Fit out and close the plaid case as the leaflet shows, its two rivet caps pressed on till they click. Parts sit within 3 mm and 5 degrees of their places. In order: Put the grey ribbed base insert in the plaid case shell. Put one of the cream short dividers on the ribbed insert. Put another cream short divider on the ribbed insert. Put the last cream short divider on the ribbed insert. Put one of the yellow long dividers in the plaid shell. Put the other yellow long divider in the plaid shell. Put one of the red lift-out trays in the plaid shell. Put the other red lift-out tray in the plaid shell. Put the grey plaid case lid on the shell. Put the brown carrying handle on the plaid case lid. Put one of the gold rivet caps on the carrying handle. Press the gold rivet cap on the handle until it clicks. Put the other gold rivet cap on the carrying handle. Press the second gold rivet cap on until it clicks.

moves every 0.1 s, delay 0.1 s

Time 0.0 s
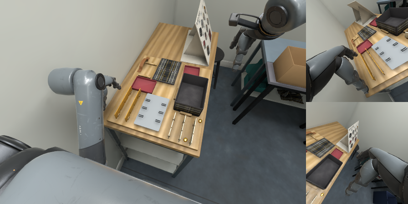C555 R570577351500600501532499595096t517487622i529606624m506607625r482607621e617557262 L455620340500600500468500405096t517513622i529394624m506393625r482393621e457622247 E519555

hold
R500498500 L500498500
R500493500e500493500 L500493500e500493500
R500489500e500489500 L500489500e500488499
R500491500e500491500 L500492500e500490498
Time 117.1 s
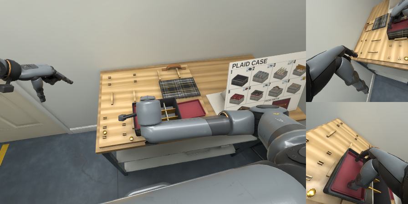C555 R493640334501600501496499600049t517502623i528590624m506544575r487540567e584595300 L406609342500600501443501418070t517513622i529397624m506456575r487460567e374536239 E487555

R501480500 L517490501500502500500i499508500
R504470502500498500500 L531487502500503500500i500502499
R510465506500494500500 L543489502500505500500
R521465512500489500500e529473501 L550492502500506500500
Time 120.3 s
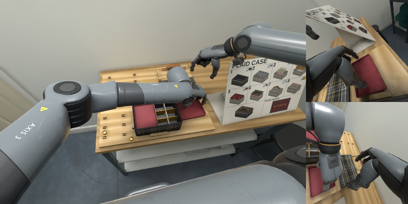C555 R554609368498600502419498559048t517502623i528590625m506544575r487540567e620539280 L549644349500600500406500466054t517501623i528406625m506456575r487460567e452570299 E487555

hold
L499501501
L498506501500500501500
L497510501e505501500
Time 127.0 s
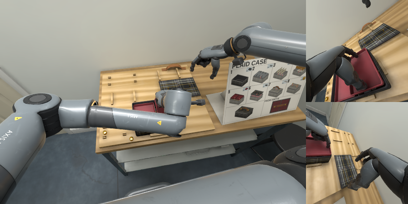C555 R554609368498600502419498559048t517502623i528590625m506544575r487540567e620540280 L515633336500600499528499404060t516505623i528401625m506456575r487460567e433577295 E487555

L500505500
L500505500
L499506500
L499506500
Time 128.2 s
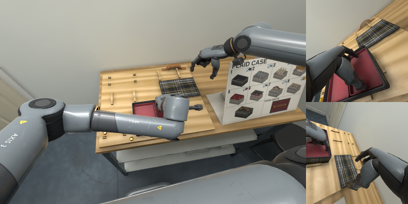C555 R554609368498600502419498559048t517502623i528590625m506544575r487540567e620540280 L515640336500600499528499404060t516505623i528401625m506456575r487460567e433580294 E487555

hold
hold
hold
hold
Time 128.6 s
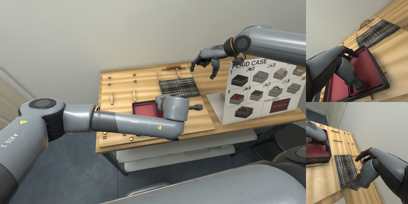C555 R554609368498600502419498559048t517502623i528590625m506544575r487540567e620540280 L515640336500600499528499404060t516505623i528400624m506456575r487460567e433580294 E487555

hold
L500500499t501497500i500505500
Lt501494500i499507500
Li499508501
L499500500t500492501i499510501r500500499
Lt501478500i498524500m500500497r500500497
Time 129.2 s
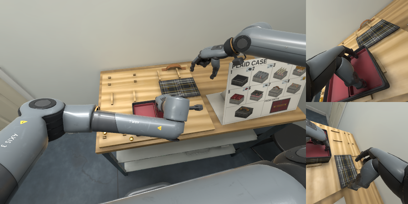C555 R554609368498600502419498559048t517502623i528590625m506544575r487540567e620540280 L515640336500600499528499404052t517500623i528405624m506456575r487460567e433580294 E487555

Lt500499500i500503500m500500501r500500499
Lt500506500m500500501r500500501
Li501490500
Li501493500
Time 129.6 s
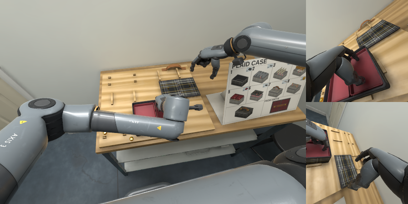C555 R554609368498600502419498559048t517502623i528590625m506544575r487540567e620540280 L515640336500600499528499404041t517493624i527414625m506456575r487460566e433580294 E487555

Li501495500
Rt500498500i500503500m500500504
Rt500494500i501508500m500505522
Rt500489499i501511499m500529542
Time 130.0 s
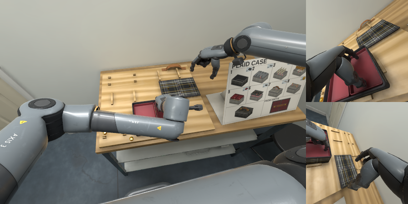C555 R554609368498600502419498559049t517501623i528591625m506544576r487540567e620540280 L515640336500600499528499404050t517498624i528408625m506456575r487460567e433580294 E487555

Rt500488499i501509499m500552542
Ri501508498m500551524 Li500500499
Rt500496499m500536506 Li500501500
Rm500517500
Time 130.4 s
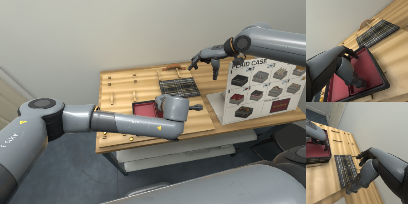C555 R554609368498600502419498559092t517489622i529604624m506590625r487540567e620540280 L515640336500600499528499404050t517498624i528407625m506456575r487460567e433580294 E487555

Rt500499500 Li500502500
hold
Li500502500
R497499501500499500500t500511502i500495501m500496500 L500496500i500502500
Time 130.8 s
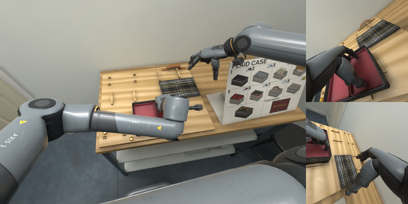C555 R554609368498600502419498559096t517487622i529605624m506607625r487540567e620540280 L515640336500600499528499404049t517498624i528408624m506456575r487460567e433580294 E487555

R490497503499495499500t500512502i499490501m500490500 L500485500
R483499506499490498500t500510501i499490500m500488500 L495473500500501500500
R475508508499486497500t500510500i499492499m500488500 L484466501500504500500
R469517510498483496500t500511500i499492499m500488500 L472464502500508500500e465480499
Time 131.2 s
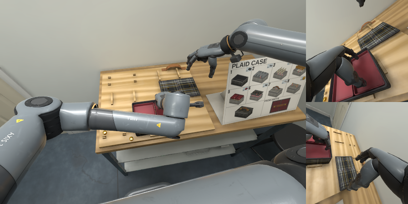C555 R550608370500600501415499552081t517498624i528594626m506597625r487540567e618544284 L514634336500600499528499404049t517498624i528410624m506456575r487460567e431579295 E487555

R465524511498482495500t500502500i500499500m500498500 L462467503500511500500e454476494
R464528511499482495500t500514500i499492500m500493499r500500498 L456472503500513500500
R465530510500482496500t500503500i500496500m500496500r500499500 L452477503499513500500
R467531509500482496500i500496500r500500501 L451481503499512500500
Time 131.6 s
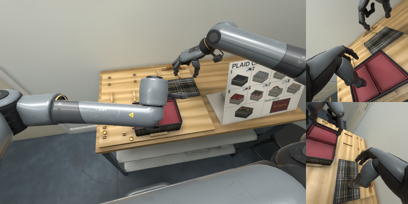C555 R536618374507600498404507528064t517507624i527588625m506588625r487540566e609560298 L499619336500600500512500401049t517498624i528410624m506456575r487460567e412569291 E487555

R469533509500482496500r500500501 L450484503500511500500
R471533509500483496500 L450486503500511500500e456476464
R475532507501484496500 L449487503500511500500
R481528505501486496500 L448488504500511500500
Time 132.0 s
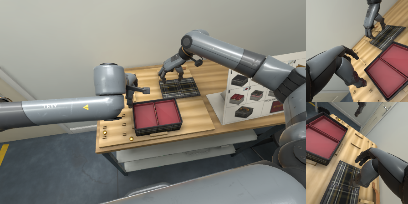C555 R523633378513599500401513500058t517509624i527584625m506584625r487540567e592571310 L477612338500600499494499400049t517498624i528410624m506456575r487460567e391560277 E487555

R489523503501491498500 L448490503500511500500
R495516501501495499500 L448491503501510500500
R499508500 L448492503501510500500
R500501500 L448493503500511500500e487472462
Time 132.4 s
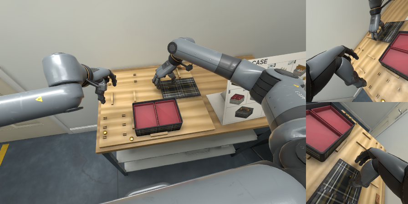C555 R517643380517599503403517485059t517509624i527584625m506584625r487540567e583575314 L454608339500600500477500403049t517498624i528410624m506456575r487460567e378550258 E487555

Re502497501 L447495503500512500500e491473469
L447495504500512500500
L447497504500512500500
L449500504500512500500
